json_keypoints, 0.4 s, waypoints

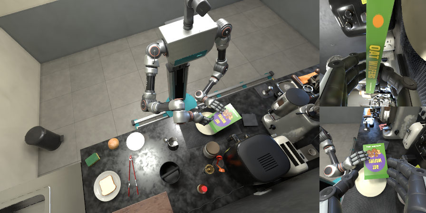R 570 -89 1208, -3 82 -58, 100 6 3, 58, tips 0 -39 145, 23 37 146, 0 37 146, -23 37 146. L 518 107 1001, 92 36 16, 5 31 -95, 17, tips 0 17 145, 23 -17 146, 0 -17 147, -23 -18 146. Base. Camera 903 -435 2172, -46 8 -88, 34 94 -9
{"right": {"points": [573.9, -187.0, 1277.5, 531.0, -91.4, 1207.2, 608.9, -86.8, 1209.3], "thumb": [0.0, -38.9, 145.1], "index": [23.0, 36.9, 146.5], "middle": [0.0, 36.9, 146.5], "ring": [-23.0, 36.9, 146.5]}, "left": {"points": [407.4, 64.0, 981.5, 518.5, 112.8, 983.5, 516.8, 101.6, 1018.3], "thumb": [0.0, 17.0, 144.6], "index": [23.0, -17.3, 146.2], "middle": [0.0, -17.2, 146.5], "ring": [-23.0, -17.7, 146.0]}, "base": [0.0, 0.0, 0.000]}

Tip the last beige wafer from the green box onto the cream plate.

{"right": {"points": [558.7, -182.2, 1209.7, 515.0, -107.5, 1117.8, 592.6, -101.6, 1118.7], "thumb": [0.0, -38.6, 145.1], "index": [23.0, 37.2, 146.6], "middle": [0.0, 37.2, 146.6], "ring": [-23.0, 37.2, 146.6]}, "left": {"points": [408.2, 58.5, 984.4, 519.1, 103.3, 999.0, 518.4, 93.3, 1018.7], "thumb": [0.0, 12.8, 143.3], "index": [23.0, -15.4, 145.7], "middle": [0.0, -14.3, 145.8], "ring": [-23.0, -15.6, 145.5]}, "base": [-0.5, -0.2, -0.001]}
